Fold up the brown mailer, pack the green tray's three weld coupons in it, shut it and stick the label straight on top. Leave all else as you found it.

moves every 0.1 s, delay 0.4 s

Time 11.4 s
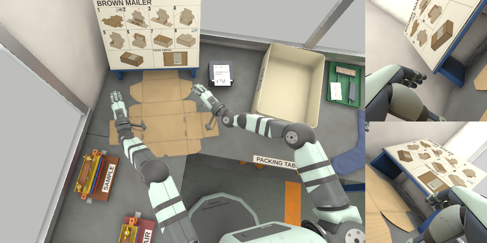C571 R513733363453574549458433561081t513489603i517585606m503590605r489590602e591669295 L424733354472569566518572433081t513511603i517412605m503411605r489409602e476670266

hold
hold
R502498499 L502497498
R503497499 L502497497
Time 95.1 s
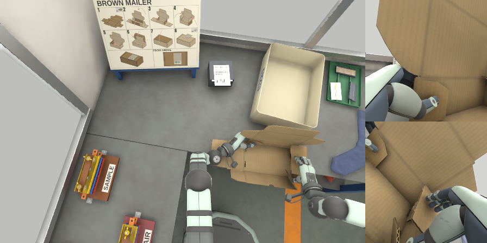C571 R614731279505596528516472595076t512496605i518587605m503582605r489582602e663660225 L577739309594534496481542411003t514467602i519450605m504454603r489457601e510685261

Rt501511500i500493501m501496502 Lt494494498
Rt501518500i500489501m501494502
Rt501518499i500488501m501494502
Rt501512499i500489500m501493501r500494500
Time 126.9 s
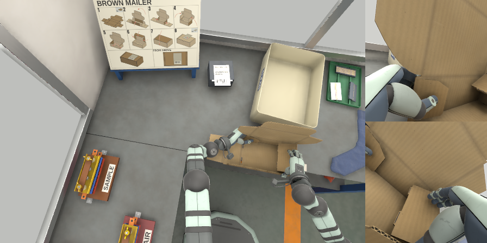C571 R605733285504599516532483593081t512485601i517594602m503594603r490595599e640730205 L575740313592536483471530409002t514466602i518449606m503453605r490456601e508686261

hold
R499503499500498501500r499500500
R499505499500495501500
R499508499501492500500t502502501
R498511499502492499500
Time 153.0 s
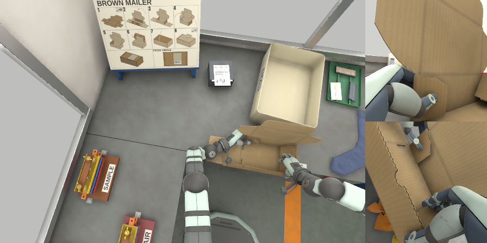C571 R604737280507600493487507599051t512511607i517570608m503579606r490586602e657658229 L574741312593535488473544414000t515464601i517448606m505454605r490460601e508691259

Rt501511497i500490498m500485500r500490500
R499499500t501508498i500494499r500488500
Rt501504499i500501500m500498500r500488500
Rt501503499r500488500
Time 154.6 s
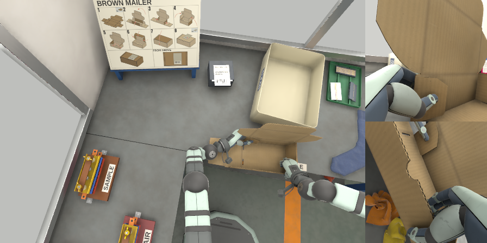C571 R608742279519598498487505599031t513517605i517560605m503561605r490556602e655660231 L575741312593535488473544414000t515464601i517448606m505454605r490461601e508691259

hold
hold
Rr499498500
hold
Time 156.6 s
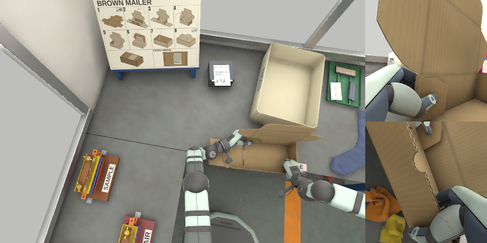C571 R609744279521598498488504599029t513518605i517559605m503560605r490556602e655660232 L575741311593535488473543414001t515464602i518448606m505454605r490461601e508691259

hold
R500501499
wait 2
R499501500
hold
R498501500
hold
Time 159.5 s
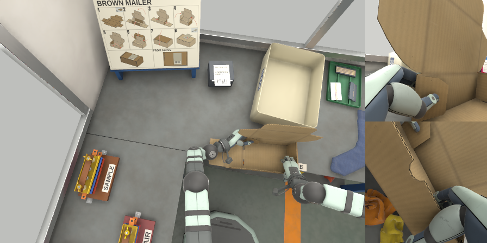C571 R608742281516599496502504600073t513497605i517582606m503583605r490582602e652661234 L575741311593535488473543414001t517465602i520448606m507453605r491461600e508691259

R503491508485496500500t500499500r499499500
R502494507490498500500t500498499i500502499
R502497505494500500500t500498500m500501500 Li498526488
R503499502496501500500
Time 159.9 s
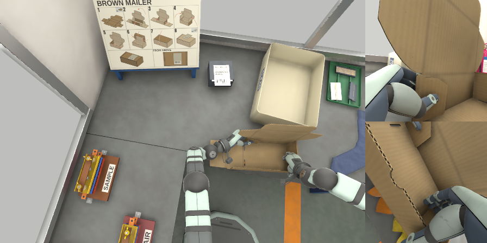C571 R610738283516595473494528596071t513498606i517580606m503581605r490579602e651657233 L575741311593535488473543414000t516465602i518448606m503455604r491461600e508691259

R502501500497501499500t499500500i500501500
R501502499498501499500t499501500 Li497525488
R501503498
R501502499499500500500t500501500
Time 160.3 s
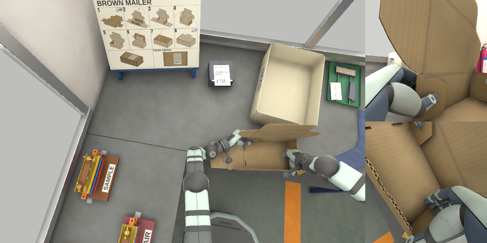C571 R611737285516592465494536593076t513494605i517582606m503582605r490578602e647656235 L575741312593535488473543414001t516465602i519448607m503455604r491461600e508691259

hold
hold
hold
R503497498497494500500 L499505496
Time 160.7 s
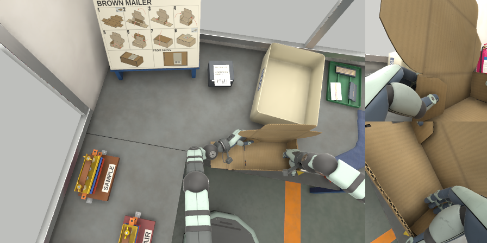C571 R611738285516591463494538592077t513493604i517583606m503582605r490578602e646657236 L575741312593535488473543414001t516465602i519448607m503455604r491461600e508691259

R505494498494487500500 L499506496
R506493498493484500500t499500500i500503500m500504500r500509500e495490500
R505492499493484500500t499499500i500504500m500505500r499508500
R504492503491486499500r499507500
R503493509490488498500t500499500r499506500 L499506497
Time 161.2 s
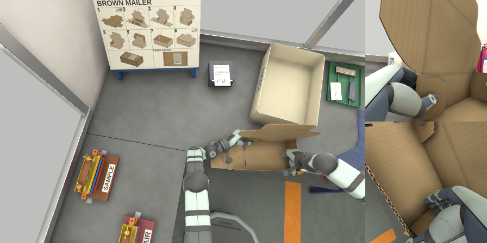C571 R612737285519590461488541590077t513493604i517583606m503582605r490578602e646656236 L575741312593535488473543414001t516465602i519448606m503455604r491461600e508691259

R502496515491492497500r499505500
R501500517494496497500r498504500
R502503512495500498500r498501500e468506509
R503503506497502499500
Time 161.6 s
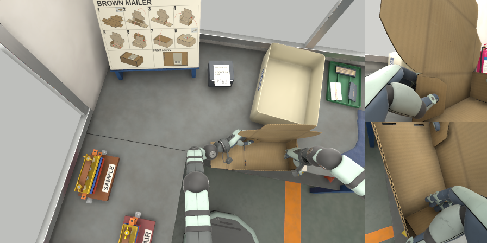C571 R614733286530584455468554578081t512492604i517585606m503587605r490587602e639652238 L575741312593535488473543414001t516465602i519448606m503455604r491461600e508691259

R502501502499502499500
Rr498499500
hold
Rr498498500 Lm501509495
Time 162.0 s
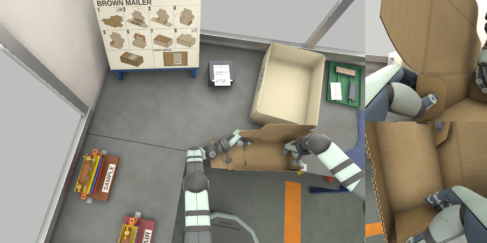C571 R615734291534579449467560573081t512492604i517585606m503587605r490590602e627654241 L575741312593535488473543414001t516465602i519448606m503455604r491461600e508691259

hold
R502502500501503500500r498498500
R503503500502505500500r498498500
R503503500502504501500
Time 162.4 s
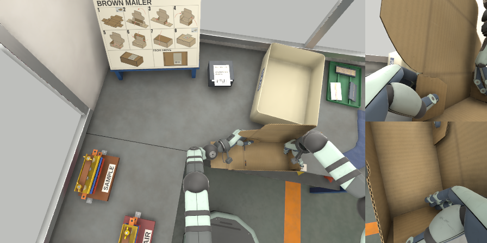C571 R615734292534579449468561573081t513492604i517585606m503587605r490589602e626655242 L575741312593535488473543414001t517465602i519448606m504455604r491461600e508691259

R503504501502503501500
R502505501503503501500r498500500
R502505500505503501500 Lm499509496
R502506500505502501500
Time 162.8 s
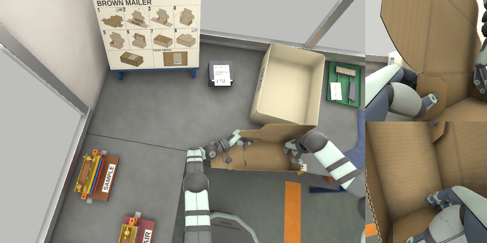C571 R615735292531580449471559575081t513492604i517585606m503587605r490587602e628655241 L575741312593535488473543414001t517465602i519448606m505454604r491461600e508691259

R501506500505502501500t502505502
Rr497502500
Rt503510504
Rt504512505
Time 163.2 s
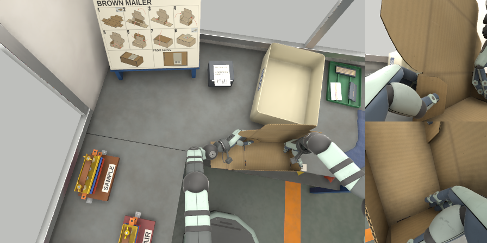C571 R615736293528584453472554579081t511487602i517585606m503587605r490585602e632655241 L575741312593535488473544414001t517465602i519448606m504455604r491461600e508691259

Rt505513505r498502500
Rt506515505
Rt506516505
R502505499t506517505
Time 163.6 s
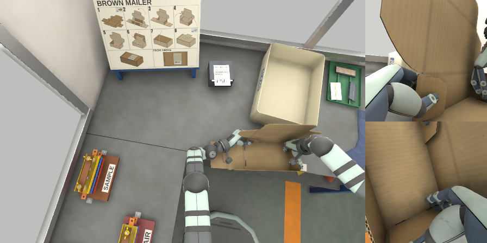C571 R615736293527585454473553580081t510486602i517585606m503587605r490587602e633655240 L575741312593535488473543414001t517465602i519448606m504455604r491461600e508691259

R502504498t507515505i500504499m500503500r497505499
R501500496497500499500t507511503i500508497m500506498r497509497
R499497492494501498500t507508501i500508496m500507497r497511496
R497497484496504500500t507504500r497509496
R496498478499506503500t506501499m500502499
R497501482503508504500t506498499
R497504490505509503500t504496498r499498500
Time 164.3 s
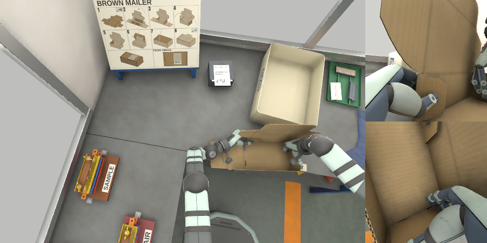C571 R615735291529581449473557577081t512492604i517591603m503592604r489595600e630655241 L575741312593535488473543414001t517465602i519448606m504455604r491461600e508692259

R497505494505510503500t502496498r500496502
R496506495505510504500t497495499r500495502
R496509497506513504500t493495499r501497501
R495512499506516503500t495503501i500497501m500498500r501494503
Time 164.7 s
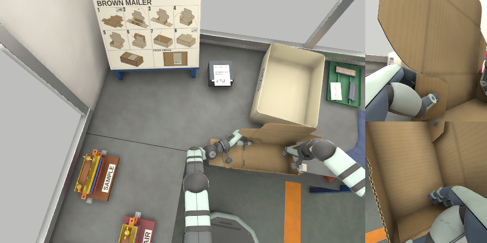C571 R613735285520583449478555581081t519491602i517594601m503594603r488601597e640653238 L575741311593535488472543414000t517465602i519448606m504455604r491461600e508691259

R496512501504514502500t497506502r501492504
R497511501501511501500t499509503i500496502m500498501r500492504
R496507502500513501500t500508503i500497501m500498501
R495507502500516500500t502506502i500499500m500499500e495510504
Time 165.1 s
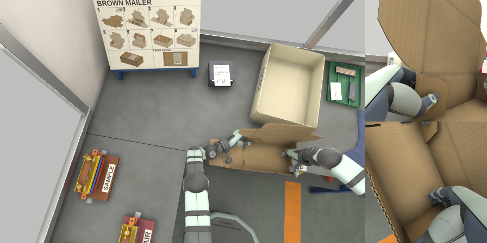C571 R611738284507588453490547588081t515483600i517594601m503594603r489598598e646656236 L575741311593535488472543414000t517465602i519448606m504455604r491461600e508692259

R495506502500518500500i500501500e495510504
R495505502500518500500m500501500
R496505503500518499500
R497505504500518499500
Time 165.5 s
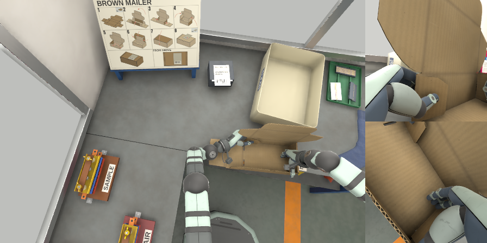C571 R609741284497589455506545589081t510485600i517589603m503592604r491590602e645658236 L575741311593535488472543414000t517464602i519448606m504455604r491461601e508692259

R498505505500518499500e491499503
R499506505501516499500t506503502i500501499e490500504
R500506504501511499500t508502502m500501500e495502502
Rt510502502i500502499
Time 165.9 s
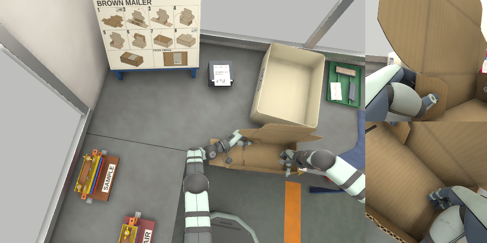C571 R606741285486589457527546585081t507486600i517591603m503592603r491590602e642659238 L575741311593535488472543414000t517464602i519448606m504455604r491461601e508692259

Rt511504503i500501500
Rt511506504i500499500m500499500
R502505501
R502503500
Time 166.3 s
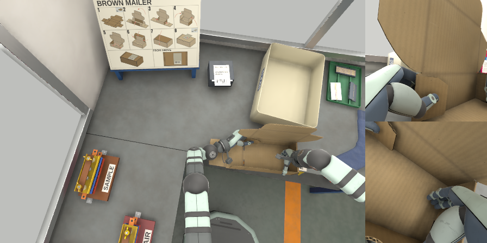C571 R604740286479589460539545580081t501483598i517592602m503593603r492589602e640658238 L575741311593535488472544414000t517464602i519448606m504455604r491461601e508692259

R502502500t511507504e497498501
R501502501500502499500e495495501
R500502501500500499500e495496501
R499503502501499499500e496498501
R499503503501499499500
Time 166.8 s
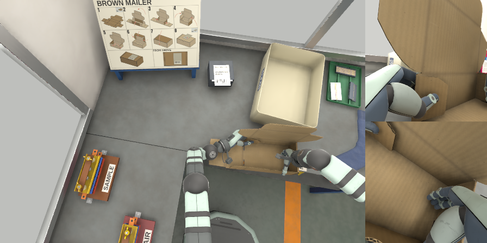C571 R604740286479589459539546580081t502484599i517591602m503592603r492589602e640657238 L575741311593535488472543414000t517464602i519448606m504455604r491461601e508692259

R498503503501498499500 Li496526488m500507497
R498503503501498499500
R497503503501497499500
R497503503500497499500
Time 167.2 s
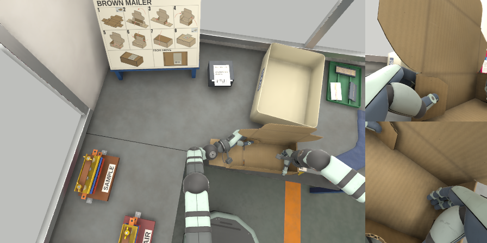C571 R604740286480589459537546581081t503486600i517591602m503592603r491589602e640656238 L575741311593535488472543414000t517464602i519448606m504455604r491461601e508692259

hold
hold
R500501501498497499500 L499507498
R503498499496493499500
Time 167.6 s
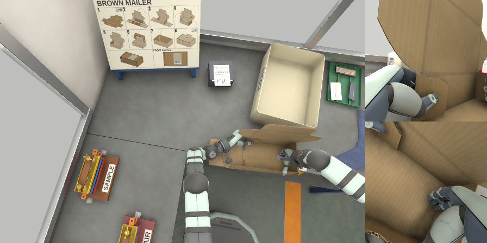C571 R604740286483589458533545583081t504486600i517591602m503592603r490588603e639655238 L575741311593535488472543414000t517464602i520448607m503455605r491461601e508692259

R505498500497489499500 L499507498
R506498500498487499500
R507498500498486499500i500499501r499500500
R508498500498485499500
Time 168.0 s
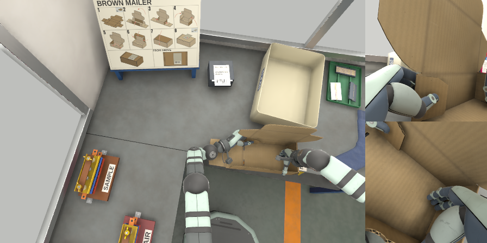C571 R604740285485588455529547583081t507487601i517591602m503592603r490588602e639655238 L575741311593535488472544414000t517464602i520448607m503455605r491461601e508692259

R508498500499484499500t499500500r499499500
R508499499500484499500t500499500i500501500
R508499499500484500500
R508499499499485500500t499499500
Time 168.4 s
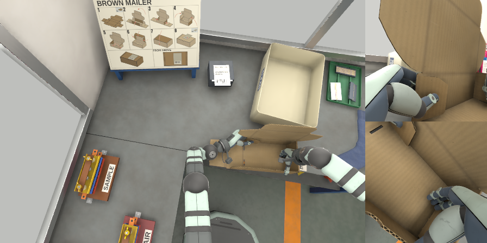C571 R607739285495587450514550586081t513489602i517591603m503592603r490588603e639653238 L575741311593535488473544414000t517464602i520448607m503455605r491461601e508692259

R508499499499486500500 Li496527487m501507496r499500500
R508499499500487500500t499499499
R507499500i500501499
R505500501500499499500 Lt491476485i497528486r501502500
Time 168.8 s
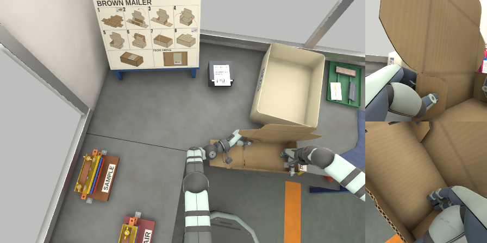C571 R610739285507586450494550586081t514487602i517591603m503592603r490587603e640652237 L575741311593535488473544414000t517464602i520448607m503455605r491461601e508692259

Rm500500501
Rt499503501i500499501m500499501 Lm501508496r500501500
Rt499506503i500497502m500498501 Lr500499500
Rt499506502
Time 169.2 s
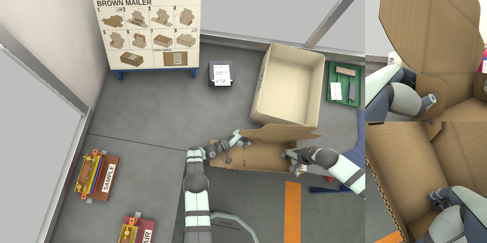C571 R613739284513586451482551584081t514485601i517592602m503592603r490587602e641651237 L575741311593535488473544414000t517464602i518448607m503455604r490461601e508692259

R502499499500499500500t500503501i500499500m500499500
R503497498500492500500t500502500m500501499 Li497527486m501507496r500503499
R505496496500485500500t499500500i500502499m500501500r499499500
R506496496500482500500i500501500 Lr500501499
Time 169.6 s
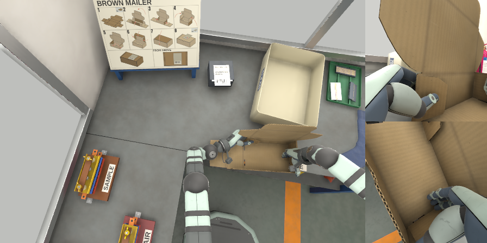C571 R613739284514586451483551584081t513486601i517591603m503591604r491587602e641651237 L575741311593535488473544414000t517464602i518448606m503455604r490461601e508692259

R506497497501481500500t499501500r499503499e506499497 Li497527487m500507497r500498501
R506499500502482501500t500508502i500495501m500497500
R506500503502482502500t500515504i500491503m500495501r499499500 Lr500502499
R506500504501482502500t500525503i500486503m500492501
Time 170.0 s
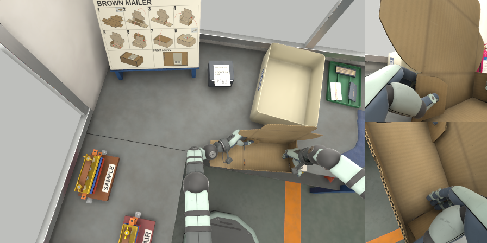C571 R615738284521586453471551581081t513488602i517591603m503591604r490588602e642649235 L575741311593535488473544414000t517464602i519448606m504455604r490462601e508692259

R505501505501483502500t501529503i500483504m500489502r499492502 Lr500501499
R504501507501483502500t501529499i500483502m500486500 Li497527486r500499501
R504502507501482502500t500487498i500505498m500500499r499500500
R504503507502482503500t499479498m500502499r499502499 Li497527487r500501499
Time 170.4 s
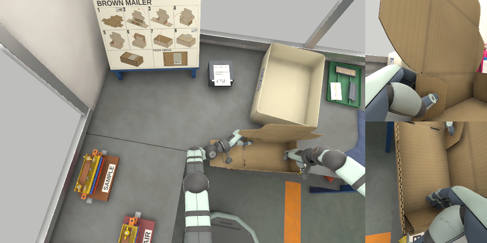C571 R617737284531588463448548571076t513498604i517585605m503587605r490590601e645649234 L575741311593535488473544414000t517464602i518448606m504454605r490461601e508692259

R504503506501483505500t499490499i500498498m500492500r499484500 Lr500500499
R504503506501483505500t500499499i500495499m500492500r499483500
R503503507502482504500t500498500i500501500m500501500r500499500 Lr501502499
R502503507502482505500t500499500i500503500m500507500r500509500
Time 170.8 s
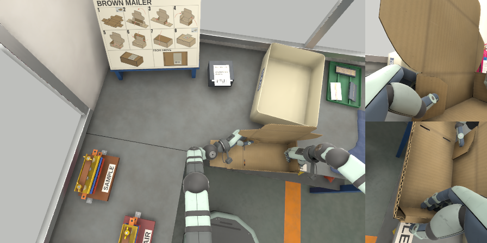C571 R619738288537589474430545555050t513514606i517574607m503578605r490586602e644649235 L575741311593535488473544414000t517464602i519448606m504455605r490460602e508692259

R502503506502484506500t500501500i500498500
R501504506503485509500i500496500r500505499 Lr499500500
R501504506503486511500t500504500i500501500
R500503504502489511500
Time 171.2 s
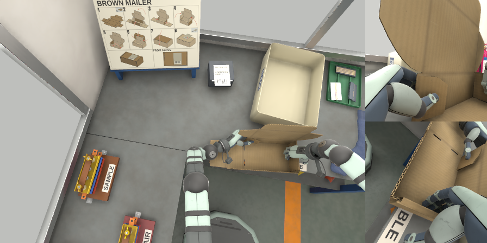C571 R621739291536592486414539534057t513505605i517575606m503575605r489578603e644651235 L575741311593535488473544414000t517464602i519448606m504455605r490461600e508692259

R499503502501493510500t500503500 Lr501501500
R499502501501496507500t500503500
Lr500500501
Rt500503500i500501500
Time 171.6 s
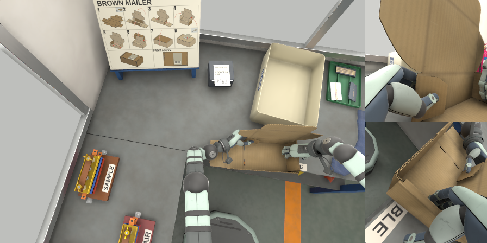C571 R621741294525597497404525515056t513508605i518575606m503579605r489585602e647655235 L575741311593535488473544414000t517464602i519448606m504455605r489461601e508692259

hold
Rt500502500 Lr500498500
Rt500505499i500495500m500498500r500498501
R499500500
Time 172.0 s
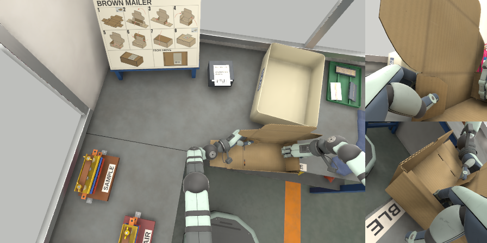C571 R620742295517599499402517510054t513511605i518576605m503579605r489586602e648656235 L575741311593535488473544414000t517464602i519448606m504455605r490461601e508692259

R498501500t500504499i500495500m500497500 Lr501503498
R499501500t500504500i500495500m500496500
Rt500503500i500495500
Rt500503500i500495500m500497500r500501500 Lr499500500
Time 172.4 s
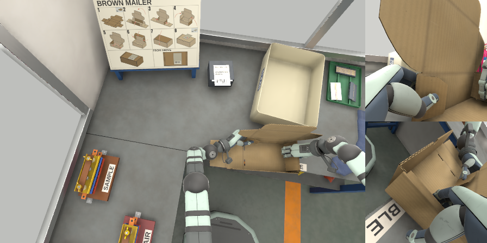C571 R620742295517599499402517510050t513515604i518576605m503578605r489585602e648656235 L575741311593535488473544414000t517464602i519448606m504455605r490459602e508692259

Rt500503500i500495500m500497500
Ri500495500
Rt500503500i500495500m500497500 Lr501502499
Ri500495500
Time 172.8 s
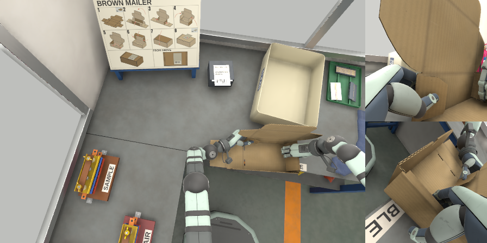C571 R620742295517599499402517510042t513519604i518572605m503574605r489584603e648657235 L575741311593535488473544414000t517464602i519448606m504455605r490461600e508692259

Rt500503499i500495499m500497499r500501500 Lr500501500
Rt499491501i500495500m500493500r500482500
R499500500500499501500t499498501i500501500m500497500r500498499
R495500500500497502500t500500501m500501500r500499499 Lr500499501
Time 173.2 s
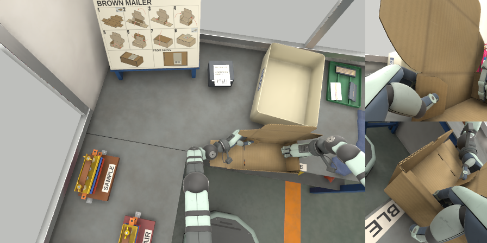C571 R620742295517598499402517510035t513523604i518570605m503571606r489584603e648657235 L575741311593535488473544414000t517464602i519448606m504455605r490461600e508692259

R494501500500496504500r500502499
R497501500500498505500t500504500m500501500r500496500
R501501499500500505500t500504500r500495500
R502501499500500504500t500504500r500495500
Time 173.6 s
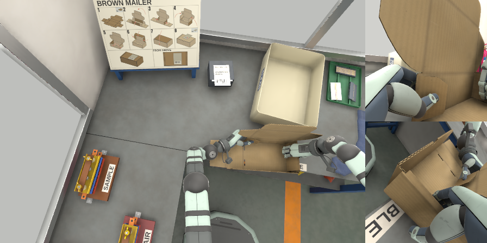C571 R619742295516599499402516509037t512519605i518569605m503569605r489577603e647657235 L575741311593535488473544414000t517464602i519448606m504455605r490461601e508692259

R502501500500500504500t500503500r500495500
R501501500501500505500t500504500r500495500
R502501499501500505500t500504500r500495500
R502500499500500505500t500504500r500495500
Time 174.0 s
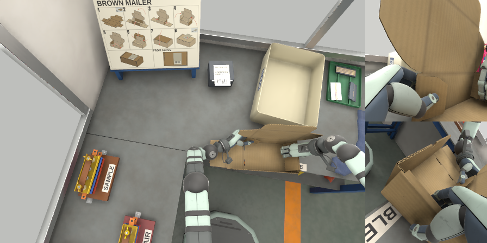C571 R618743295509600499401509506033t513525605i518570605m503570605r489574602e649659235 L575741311593535488473544414000t517464602i519448606m504455605r490460602e508692259

R501500499500500503500t500504500r500495500
R501500499t500504500r500500499
R500500500500500501500t500505498i500497500m500498500r500499500
R500500500t502518492i499489499m500494499r500497500
